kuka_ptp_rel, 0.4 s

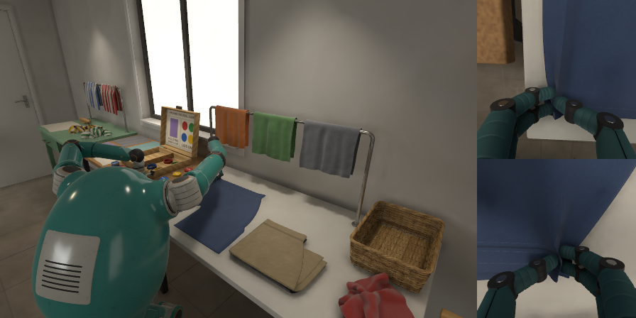R joints 114 33 -72 33 -94 87 145, 713 -160 15, 6 -2 -100, 50 86 1, 0, tips 0 -7 139, 12 10 143, -12 11 143. L joints 110 70 -78 127 -88 82 -38, 414 152 15, 1 0 -100, -49 -87 0, 0, tips 0 5 139, 12 -9 143, -12 -10 143. Torso joints 356. Base. Camera -654 -584 695, 91 19 -36, 20 -98 0

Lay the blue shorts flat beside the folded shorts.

R: PTP_REL {A1 -0.05, A2 -0.25, A3 -0.02, A4 -0.56, A5 -0.01, A6 -0.13, A7 -0.33}
R: GRIP(12.2)
R: SET_thumb({thumb_x 0.0, thumb_y -13.0, thumb_z 6.0})
R: SET_index({index_x 0.0, index_y 10.1, index_z 3.9})
R: SET_middle({middle_x 0.0, middle_y 9.1, middle_z 4.1})
L: PTP_REL {A1 -0.22, A2 -0.06, A3 -0.09, A4 -0.16, A5 -0.23, A6 -0.12, A7 -0.14}
L: GRIP(11.0)
L: SET_thumb({thumb_x 0.0, thumb_y 14.8, thumb_z 5.8})
L: SET_index({index_x 0.0, index_y -11.1, index_z 4.4})
L: SET_middle({middle_x 0.0, middle_y -10.3, middle_z 4.4})
